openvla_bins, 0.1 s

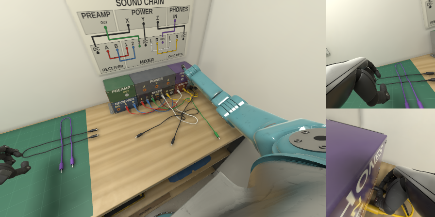R 183 -133 827, -31 37 88, 92 -13 37, 0, tips 16 36 107, 18 57 109, 7 44 67. L -445 165 388, 3 29 96, 76 62 -21, 12, tips 17 -28 107, 17 -66 108, 6 -44 74. Base. Head -33 45. Camera 510, 0 -71 -71

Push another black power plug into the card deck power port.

129 125 123 128 128 128 15 128 123 128 128 133 128 128 129 126 128 128 128 128 128 128 31 128 128 128 128 128 128 128 128 128 128 128 128 128 128
